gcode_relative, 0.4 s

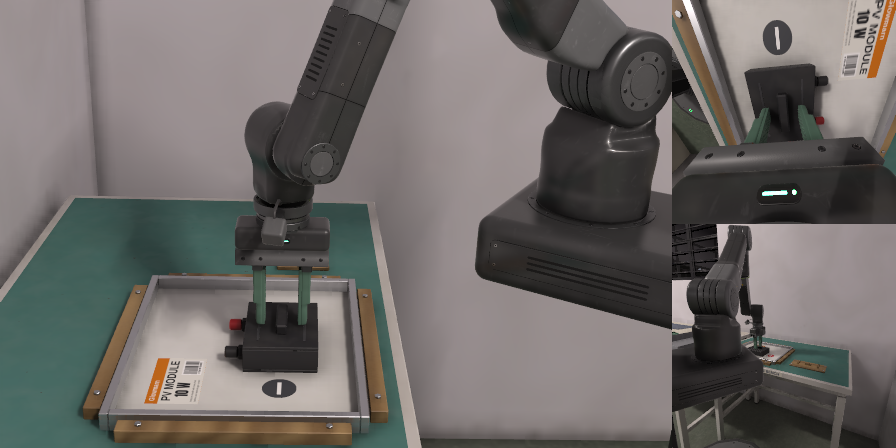R 336 324 786, 0 0 -100, 83 55 0, 40. Camera -232 1139 1299, 48 -80 -37, -85 -53 3

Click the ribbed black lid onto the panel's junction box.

G91 G1 X-0.1 Y-0.1 Z42.7
